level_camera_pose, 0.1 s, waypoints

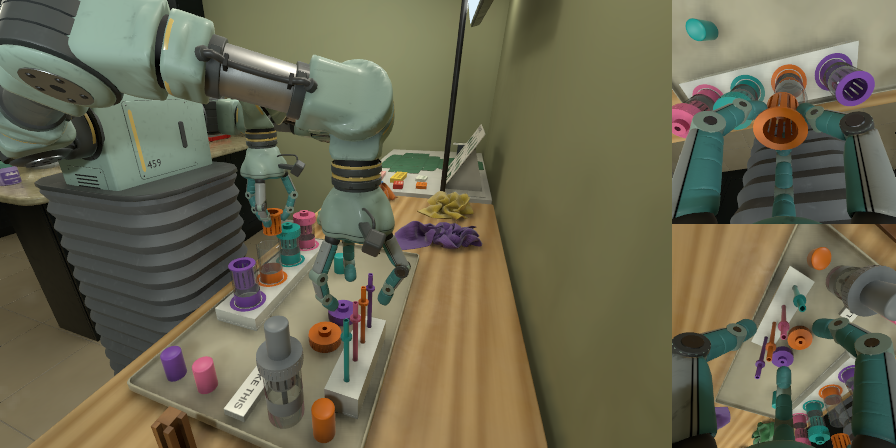R 23 253 364, 0 100 0, -93 0 38, 64, tips 0 -39 147, 35 20 147, -35 20 146. L -146 243 622, 0 100 1, -7 1 -100, 34, tips 0 23 146, 24 -14 146, -21 -13 147. Base. Camera 431, -1 39 92, 100 2 0
R506563341500600500407500538064t500500500i500500500m500500500 L463561406500600501493501400034t500500500i500500500m500500500 B500500500

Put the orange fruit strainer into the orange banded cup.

R506563341500600500407500536064 L461565404500600500494500400020t500491497i488506496m511507495
